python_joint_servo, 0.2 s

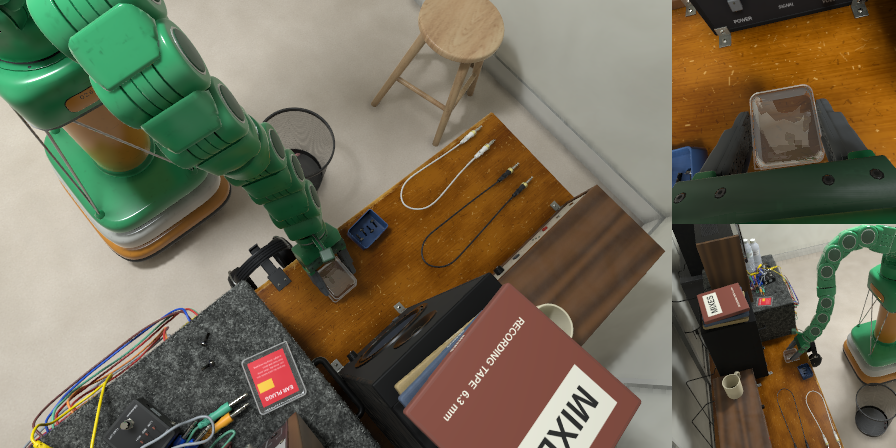R joints -40 21 29 27 9 -15 147, 740 178 629, 70 0 -71, 0 -100 -1, 66. Camera 803 -12 1568, -16 27 -95, 65 75 11
arm.servo_j([-0.694, 0.363, 0.508, 0.463, 0.157, -0.257, 2.566])
arm.gripper.move(0.066)

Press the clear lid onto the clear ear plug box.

arm.servo_j([-0.672, 0.351, 0.502, 0.470, 0.191, -0.260, 2.531])
arm.gripper.move(0.059)
